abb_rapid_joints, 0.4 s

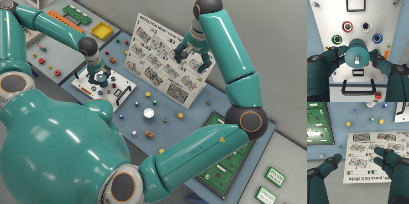R joints 110 54 -70 85 109 -104 -32, 471 -142 321, 0 0 -100, 0 100 0, 66, tips 0 -42 146, 12 41 147, -12 41 146. L joints 82 77 -82 135 -94 76 -106, 313 222 69, 0 0 -100, -100 5 0, 38, tips 0 28 144, 12 -28 146, -12 -28 146. Torso joints 486. Base. Camera 36 -278 897, 36 24 -90, 59 -81 2
T_ROB_R: MoveAbsJ [110.1,54.3,-70.1,84.6,109.4,-104.4,-32.4], vmax, fine, tool0;
T_ROB_R: g_MoveTo 65.8;
T_ROB_R: Set_thumb [0.0,-42.1,145.6];
T_ROB_R: Set_index [11.5,40.7,146.7];
T_ROB_R: Set_middle [-11.5,40.8,146.5];
T_ROB_L: MoveAbsJ [82.3,76.6,-81.5,135.1,-94.3,75.8,-106.0], vmax, fine, tool0;
T_ROB_L: g_MoveTo 38.3;
T_ROB_L: Set_thumb [0.0,27.9,144.4];
T_ROB_L: Set_index [11.5,-27.5,145.9];
T_ROB_L: Set_middle [-11.5,-27.7,145.9];
Set_torso [485.8];
Set_base [0.0,0.0,0.0];

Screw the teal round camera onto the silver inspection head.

T_ROB_R: MoveAbsJ [110.5,54.6,-69.9,84.9,109.5,-104.6,-32.1], vmax, fine, tool0;
T_ROB_R: g_MoveTo 65.7;
T_ROB_R: Set_thumb [0.0,-42.4,145.6];
T_ROB_R: Set_index [11.5,41.1,146.8];
T_ROB_R: Set_middle [-11.5,40.6,146.8];
T_ROB_L: MoveAbsJ [83.9,76.8,-83.0,135.3,-93.9,75.3,-157.6], vmax, fine, tool0;
T_ROB_L: g_MoveTo 26.0;
T_ROB_L: Set_thumb [0.0,29.0,144.4];
T_ROB_L: Set_index [11.5,-28.5,145.9];
T_ROB_L: Set_middle [-11.5,-28.6,145.9];
Set_torso [484.6];
Set_base [0.1,0.0,0.0];
